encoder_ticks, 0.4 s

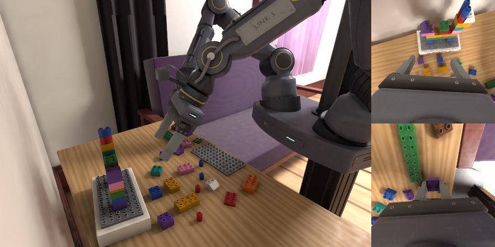R joints 12 44 13 105 -48 41 -75, 459 -211 48, 0 0 -100, -93 -37 0, 31. L joints -18 41 -9 90 -40 24 35, 632 116 196, 55 -5 -83, -9 -100 0, 92. Torso joints 488. Base. Camera 721 558 455, -29 -86 -42, -95 32 -1
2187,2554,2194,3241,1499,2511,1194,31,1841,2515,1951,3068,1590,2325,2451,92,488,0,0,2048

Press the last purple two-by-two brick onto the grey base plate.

2068,2537,2217,3296,1505,2531,1356,0,1954,2667,2022,2840,1727,2596,2373,50,487,0,0,2048
